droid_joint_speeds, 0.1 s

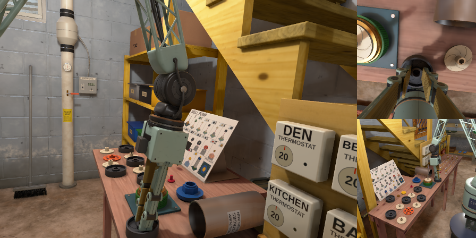R joints 88 25 137 1 28 1, 48 -446 43, 0 18 -98, -100 0 0, 29. Torso joints 14. Camera -472 -287 386, 90 -41 -15, -40 -91 7

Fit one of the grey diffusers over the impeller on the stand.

[-0.07, -0.26, -0.18, 0.01, 0.45, 0.06, 0.89, 0.000]
